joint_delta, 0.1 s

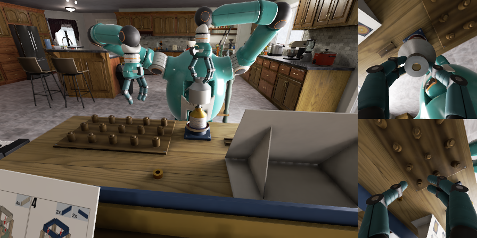R joints 151 92 -114 117 -64 87 82, 417 -291 202, 0 -1 -100, -84 55 0, 41, tips 0 -30 145, 12 28 146, -12 28 147. L joints 151 46 -87 107 -49 84 -42, 338 -17 270, 0 0 -100, -65 -76 0, 38, tips 0 27 145, 12 -28 146, -12 -27 147. Torso joints 413. Base. Camera 1097 -114 423, -91 0 -42, 0 100 0

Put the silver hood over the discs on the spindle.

R499499500500500499500500t500500500i500499500m500500500 L490499497513489487507485t500479493i500517496m500518495 B500500500
